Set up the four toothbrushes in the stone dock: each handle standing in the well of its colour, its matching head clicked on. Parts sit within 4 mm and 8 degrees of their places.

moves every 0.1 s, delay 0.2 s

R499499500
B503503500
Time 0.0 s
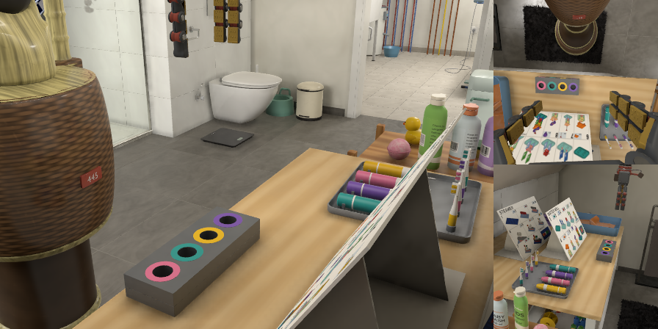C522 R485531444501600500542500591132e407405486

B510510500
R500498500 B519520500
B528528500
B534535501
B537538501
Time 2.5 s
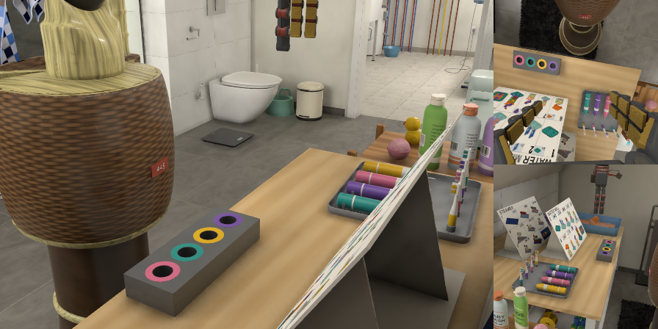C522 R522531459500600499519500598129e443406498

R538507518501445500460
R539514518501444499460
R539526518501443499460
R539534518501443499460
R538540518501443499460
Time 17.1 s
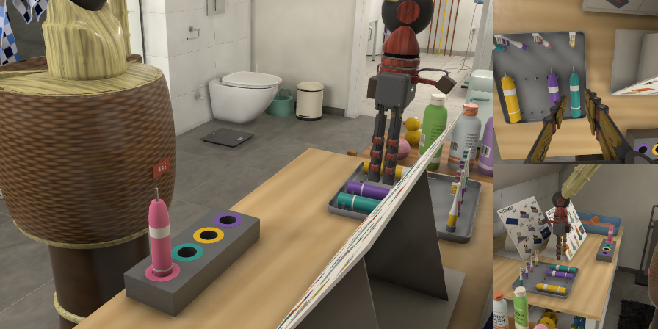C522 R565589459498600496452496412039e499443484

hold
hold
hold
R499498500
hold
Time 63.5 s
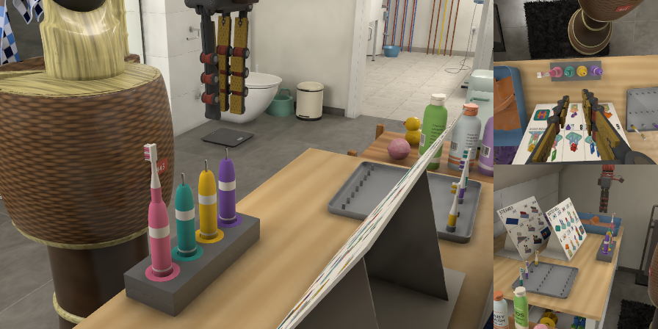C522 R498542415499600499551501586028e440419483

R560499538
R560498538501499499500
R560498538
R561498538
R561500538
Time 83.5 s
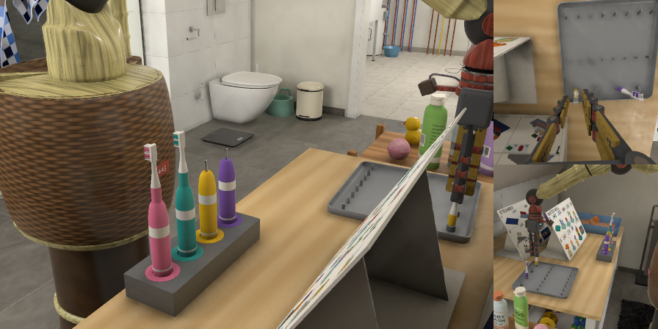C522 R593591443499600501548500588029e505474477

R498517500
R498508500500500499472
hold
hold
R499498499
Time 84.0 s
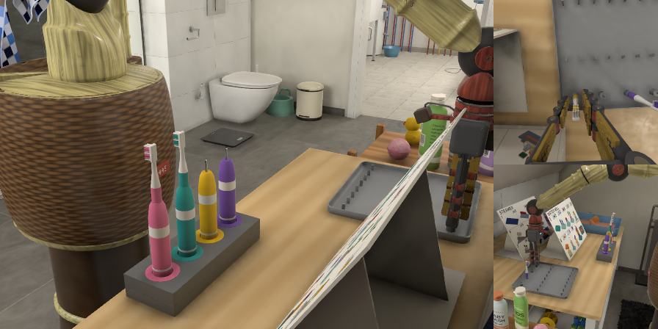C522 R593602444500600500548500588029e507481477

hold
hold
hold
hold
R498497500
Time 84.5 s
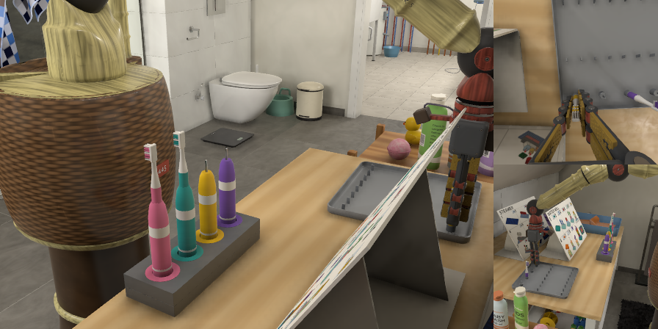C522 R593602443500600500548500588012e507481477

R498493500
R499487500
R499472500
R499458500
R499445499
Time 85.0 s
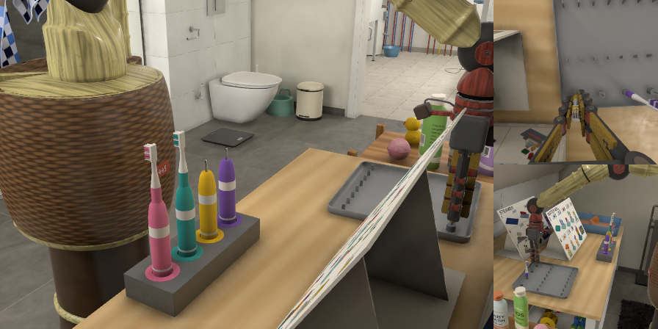C522 R593597444500600500548500588011e506478477

R496441499
R489439498
R480439496
R464441492500501501500
R449445489
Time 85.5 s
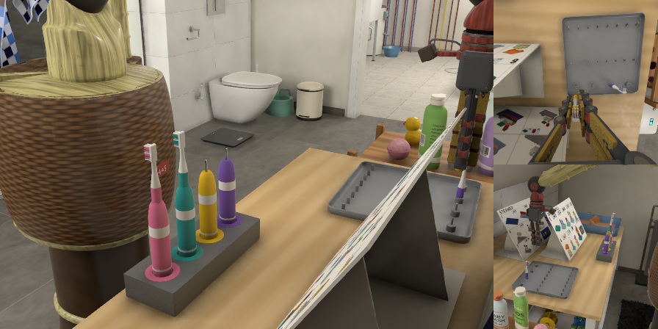C522 R590569443501600500548500588011e498459479

R436457487
R430472486501501501500
R428488485
R428496485
R428499485500501502500
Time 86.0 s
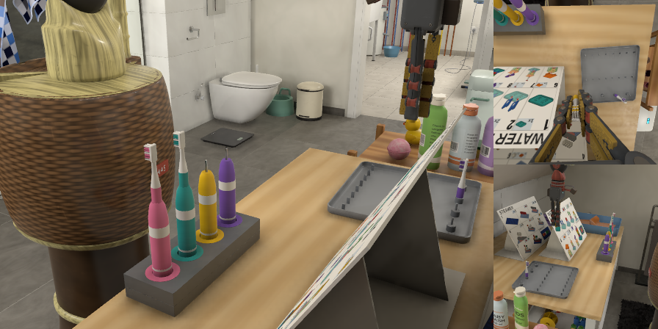C522 R560551437502600500549499587011e475436481

R427499485
R427499485
R427499486
R428499486500501501500
R428499486
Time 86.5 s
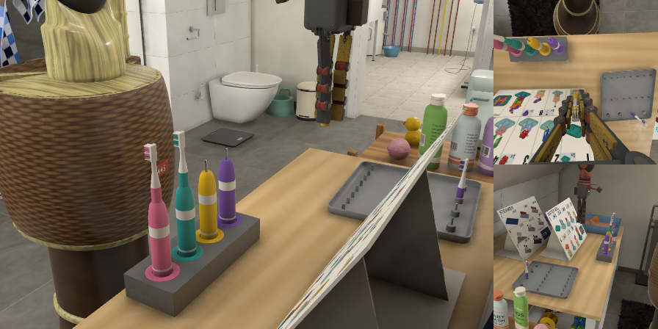C522 R528551431501600500550499587011e457427483

R429499486
R433499487500501502500
R445499489
R459500492
R475503496
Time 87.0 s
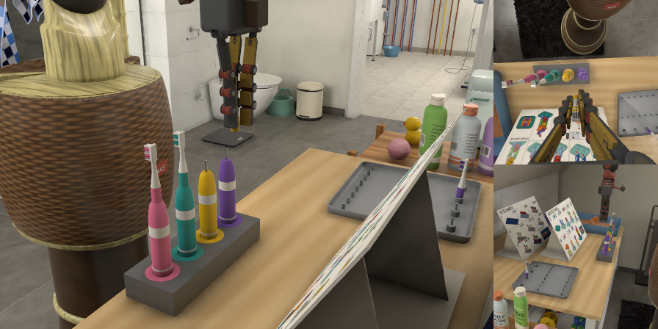C522 R491551424502600500551499586011e436420487

R487507499500500501500
R496510500
R499510500
R499506500
hold
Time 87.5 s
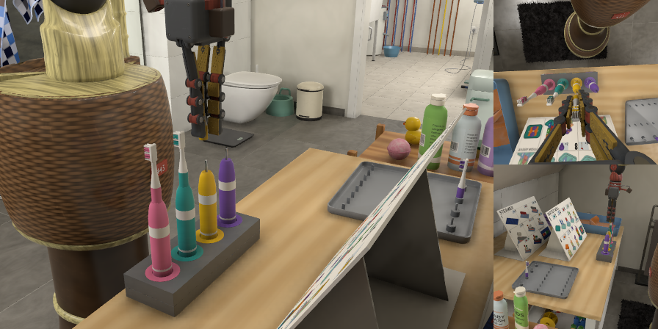C522 R485555423500600500551500586011e435420486

hold
hold
hold
R500499501
hold
hold
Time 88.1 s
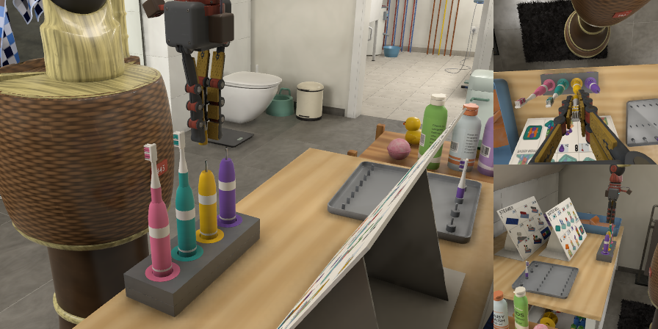C522 R485556423500600500551500586011e435421486

hold
R500499502
hold
hold
hold
hold
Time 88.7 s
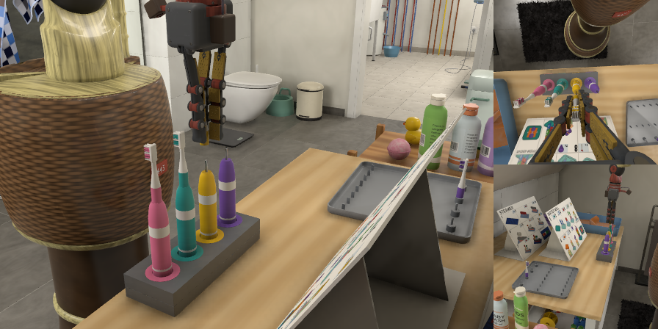C522 R485556423500600500551500586011e435421486

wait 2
R499501502
R500504502
R500510502499500500500
R500515501
R499519501
R499519501
R499517501
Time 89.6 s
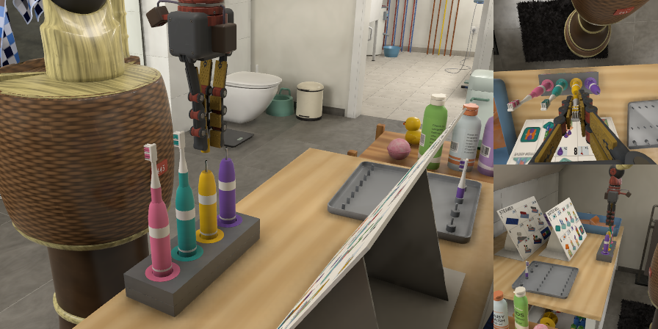C522 R485560423500600500551500586011e436422485

R499515501
R499511501
R498508502
hold
R498504502
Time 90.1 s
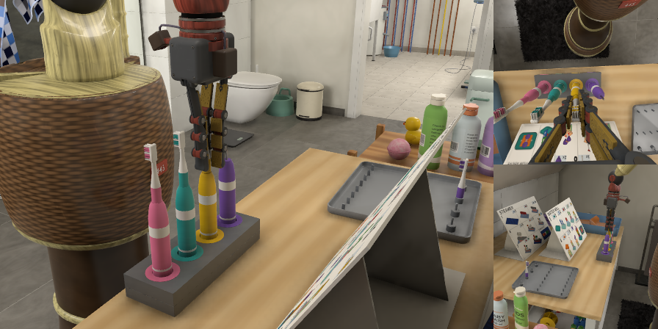C522 R486568423500600499552501586011e439425481

R498501502
R498498502
R498493501
R499489501
R499490501
hold
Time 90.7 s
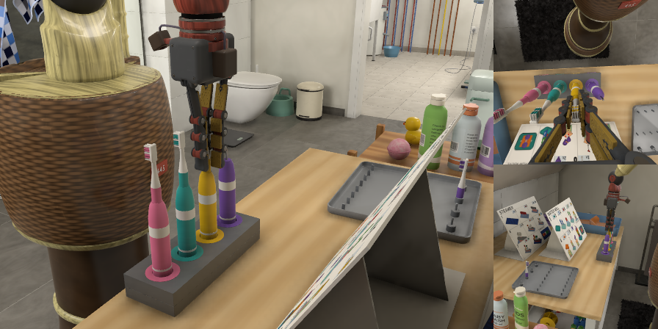C522 R485567423500600499551501586011e439425482

hold
R500498500
hold
hold
hold
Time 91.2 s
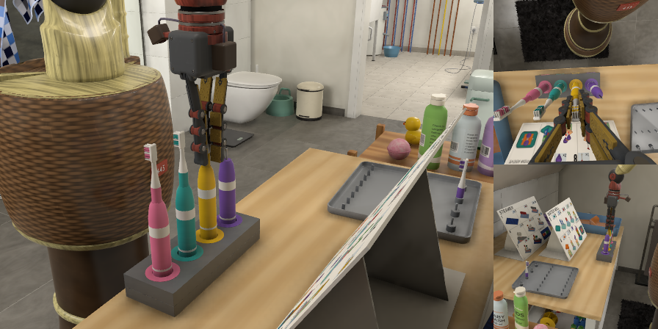C522 R485565423500600499551500586011e438424483

R499501501
R499504501
R499505501
R499503500500500500517
hold
R499499501
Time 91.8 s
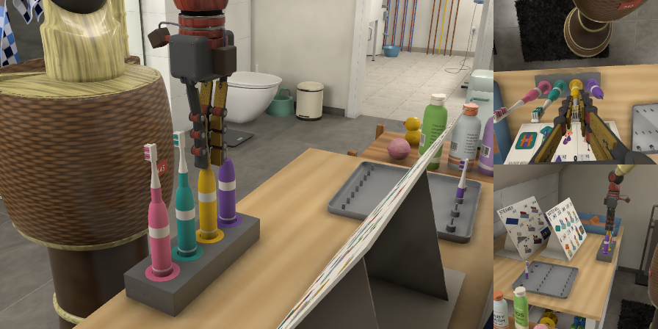C522 R485567423500600499551500586011e439424482

hold
hold
hold
hold
hold
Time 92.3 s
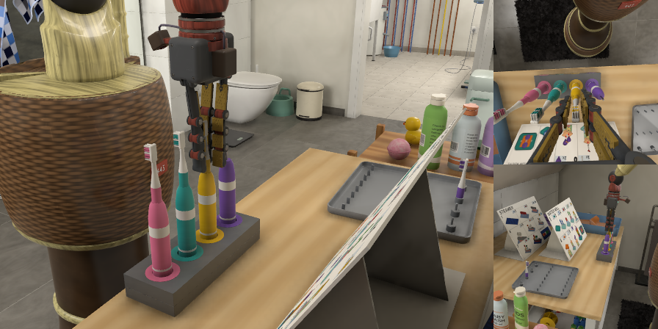C522 R485567423500600499552500586028e439425481

hold
R499495501
R499488501
R499472500
R499458500
R500449500
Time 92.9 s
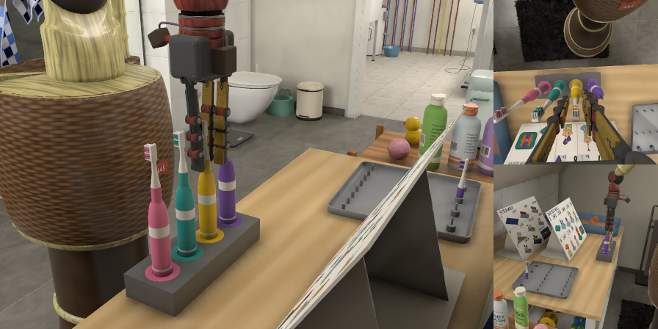C522 R485565423500600499551500586028e437423484

R501451502
R507463504
R515477506
R529490512
R544496518
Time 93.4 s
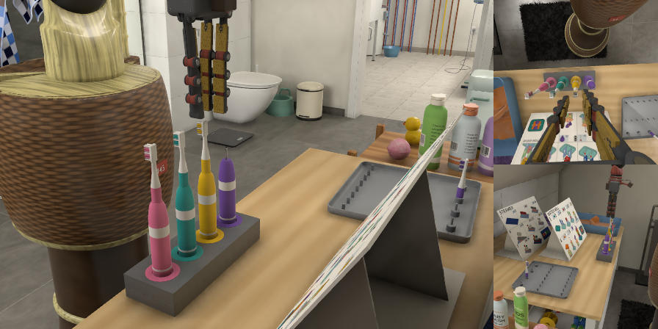C522 R486545424501600499551501586028e432417491

R556499523500499500500
R562499526
R565498527
R566498528501499499500
R566499527
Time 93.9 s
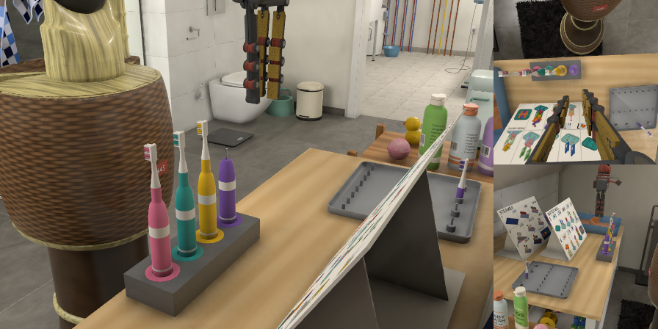C522 R509543432499600499551501586028e441418490

R566499527
R566499527500499499500
R566499527
R566500526
R566502526
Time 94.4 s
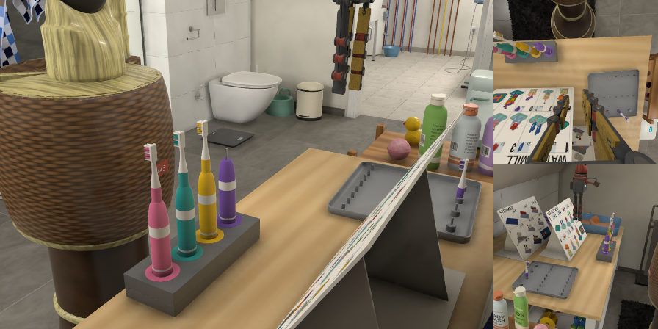C522 R546542447499600499550501587028e466426489

R565511526501499498500
R565520526
R565531526500499498500
R565537525
R559542523
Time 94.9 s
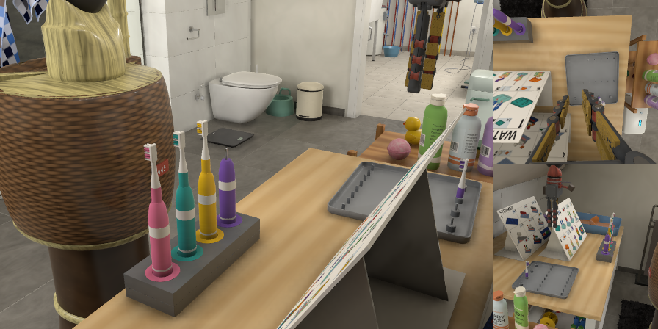C522 R580548460499600500549501587028e490443490

R551542520
R536541514500499498500
R522539509
R509534503
R502526501
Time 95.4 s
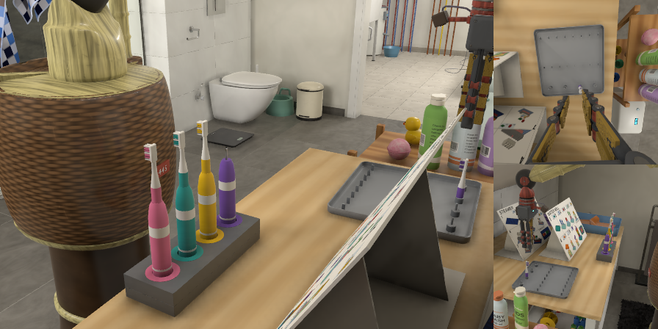C522 R605567470498600500548501588028e508464492

R499515499
R498506499
hold
hold
hold
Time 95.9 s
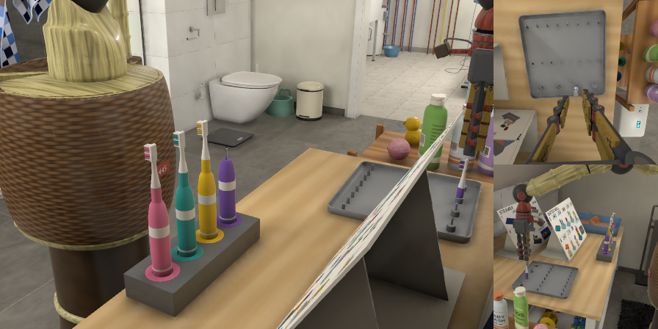C522 R608579471500600500548501588028e511472492

hold
hold
R497498498
hold
hold
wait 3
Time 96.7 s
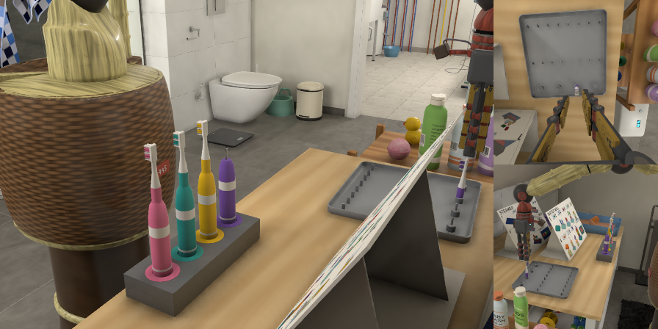C522 R608579470500600500548500588028e511471492

hold
R498501501
R498506503501500500500
R498517503
R498526501
R498533499
R498534499
R498531500
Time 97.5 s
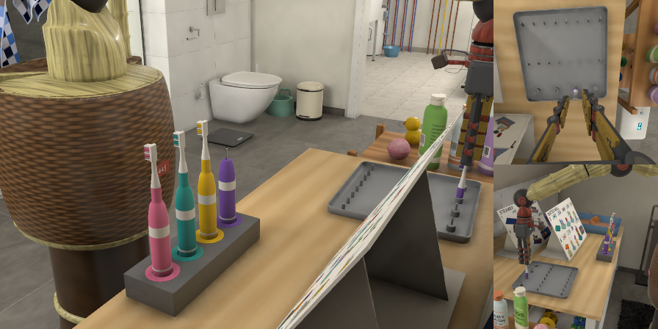C522 R608586471500600500548500588028e513475492

R498526500
R498516500
R498507500500500499472
hold
hold
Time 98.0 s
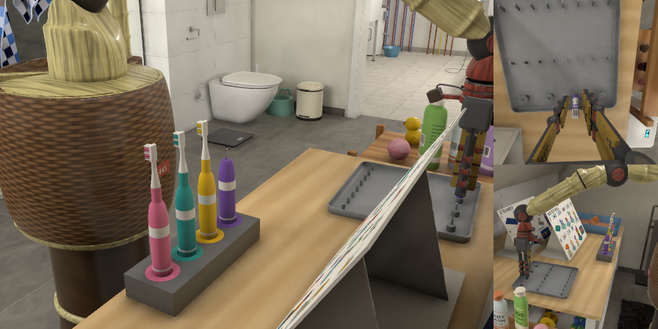C522 R608601471500600500548500588028e515485491

R498498499
hold
hold
hold
hold
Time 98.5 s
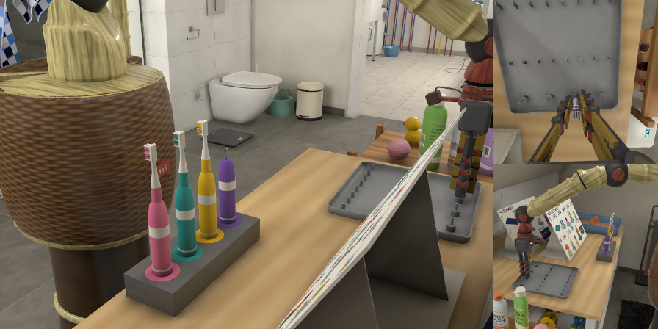C522 R608602471500600500548500588012e515485491

hold
hold
hold
R499494500
R499487500
R499472500
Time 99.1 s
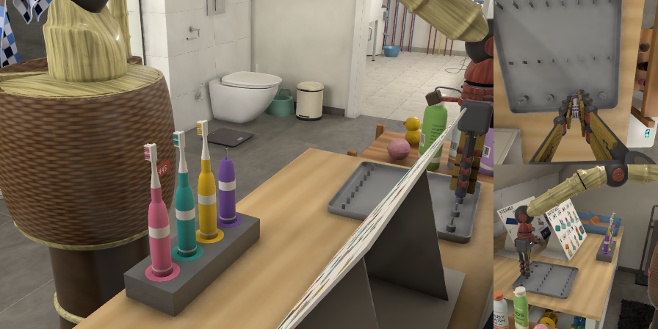C522 R608602471500600500548500588011e515484491

R498457500
R498445500
R496440499
R490439497
R481439493
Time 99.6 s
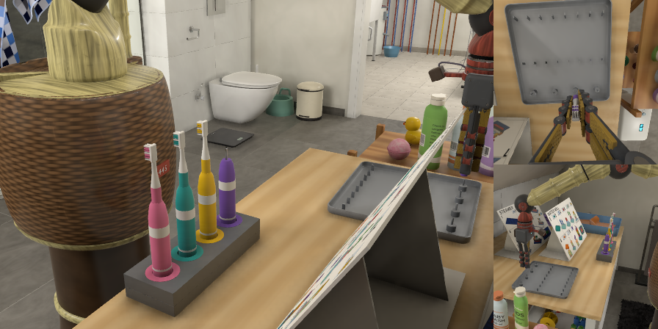C522 R608584471501600500548499588011e511471492

R466442488500501501500
R452445484
R440458481
R434471479
R430487477500501502500
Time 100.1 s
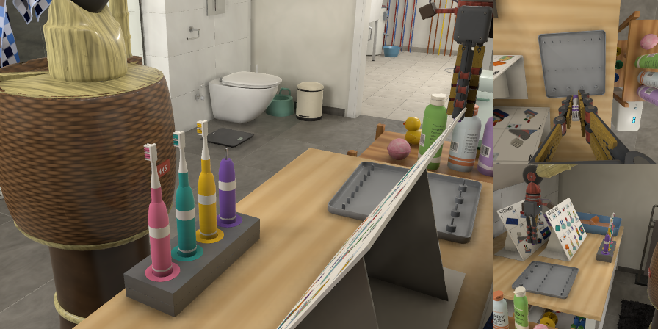C522 R593556467501600500548499587011e494445491

R430495476
R429499477
R429499477500501501500
R429498477
R429498477500501501500
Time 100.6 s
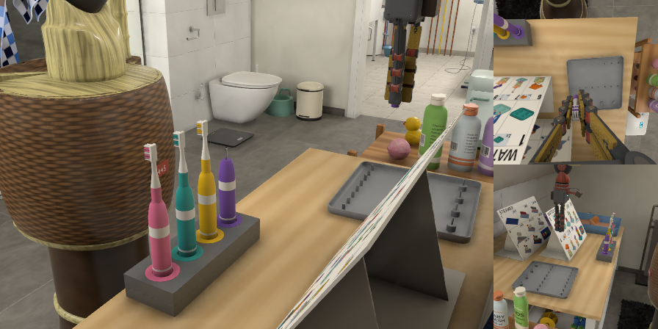C522 R562551457501600500549500587011e475431490

R429499477
R429500477500501502500
R430499477
R430499477500501502500
R434499478500501501500
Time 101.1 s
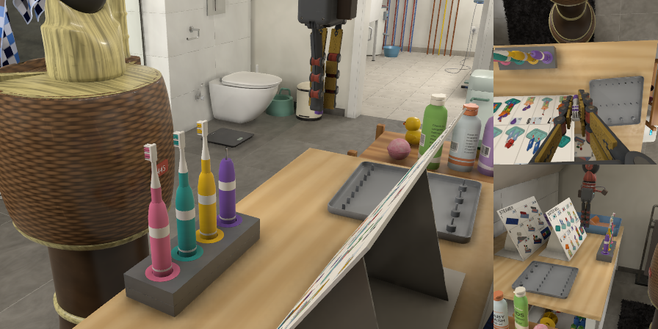C522 R524551445501600500551499586011e449420490

R439499481
R452499485
R467500490
R482505495
R492510498
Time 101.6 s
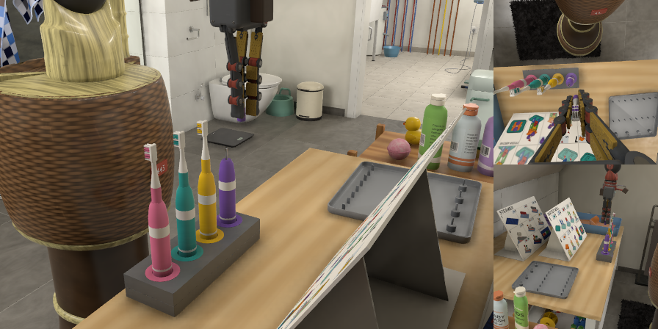C522 R497551437502600500551499586011e437416492

R497511500
R499508500
hold
Re498511502
hold
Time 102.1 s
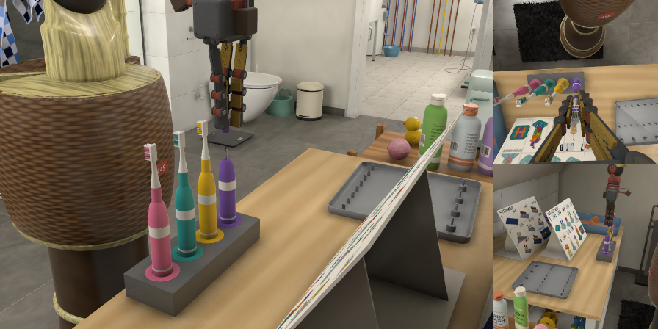C522 R493556435500600500551500586011e437418490

hold
R499499500
hold
hold
R500499501
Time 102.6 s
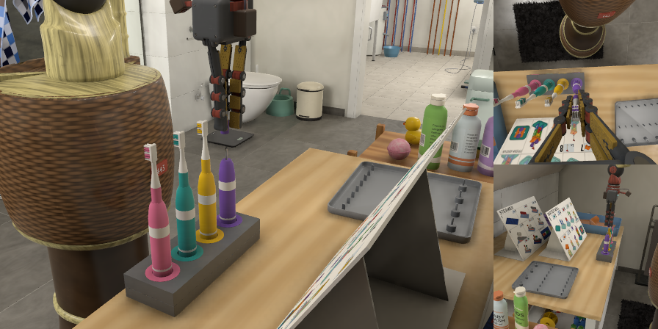C522 R492556435500600500551500586011e436419491

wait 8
R499499501
hold
hold
R499498501
Re500506500
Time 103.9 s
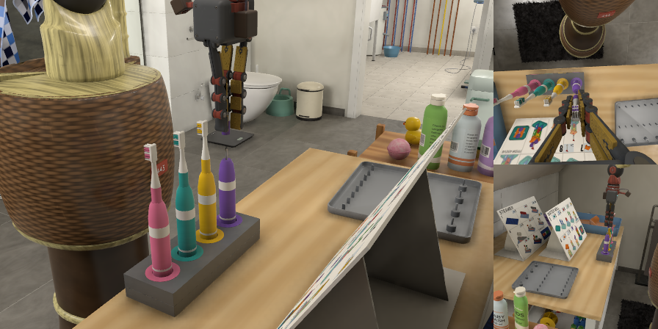C522 R493556435500600500551500586011e436419491

hold
R499500501
R499502501
R499507501
R499513501
R499517501
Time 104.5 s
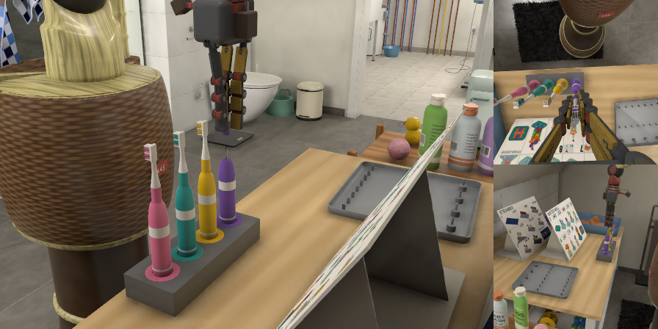C522 R493557436500600500551500586011e437420491

R499519501
R499519501
R499517501
R498513501
R498509501
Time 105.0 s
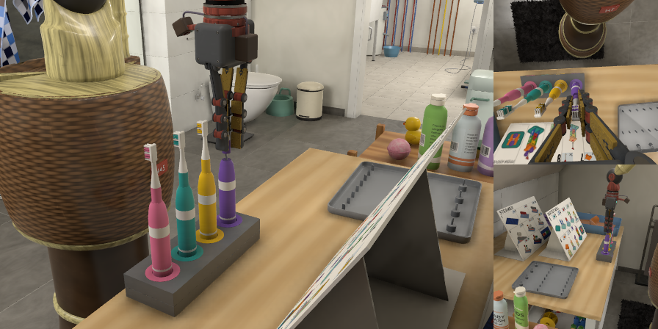C522 R493565436500600500551500586011e440422487

hold
hold
R498503501
R498500501
R498496501
R498491501
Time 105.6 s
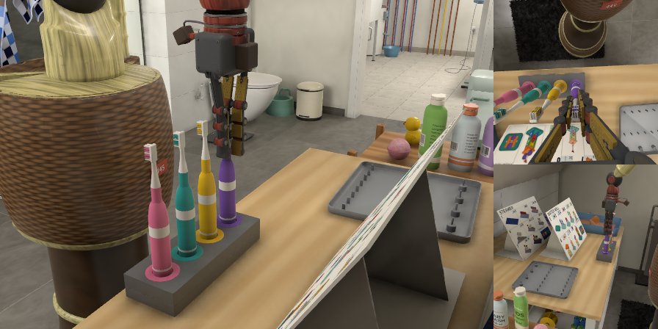C522 R493568435500600500551500586011e441423486

R498489501
hold
hold
R500498500
hold
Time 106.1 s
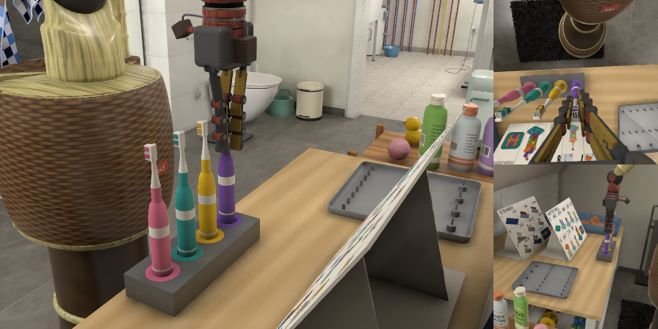C522 R492565436500600500551500586011e440422488

hold
hold
R499501501
R499504500
R499505500
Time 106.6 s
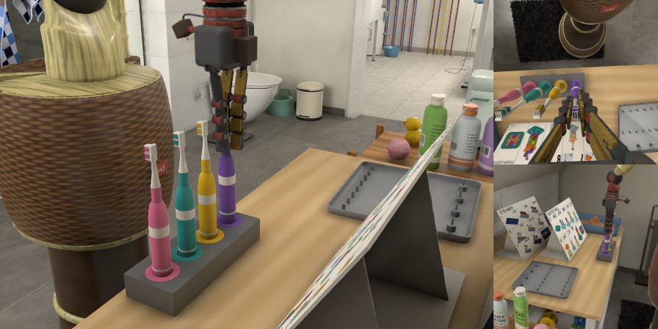C522 R493565436500600500551500586011e440422487

R499503500500501500517
Re501504500
hold
hold
hold
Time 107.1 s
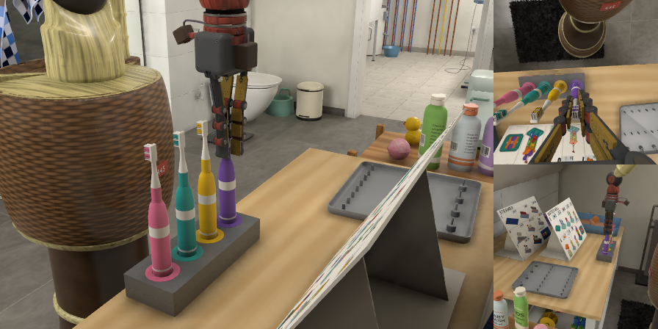C522 R493567436500600500552500585011e440424487

hold
hold
hold
R499498501
R499494501
R499488500
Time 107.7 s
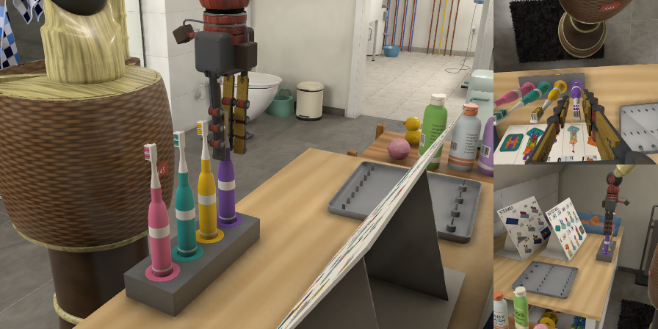C522 R493567436500600500552500585028e440424487

R499473500
R499458500
R499446501
R496443504500500500532
R487446512
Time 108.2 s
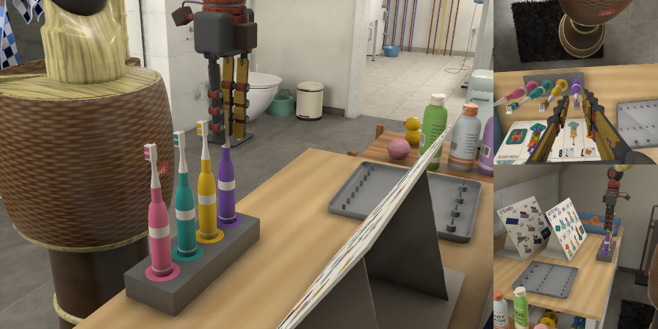C522 R493555436500600500552500585028e434418493

R478454520
R473470524
R474484523
R483495515
R492498507
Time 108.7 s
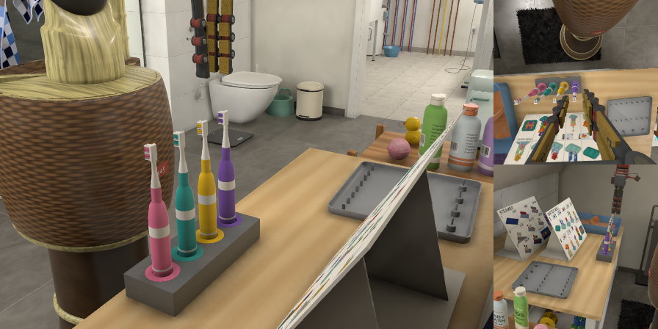C522 R484534444501600499552500585037e418412508

hold
hold
R498498500
hold
hold
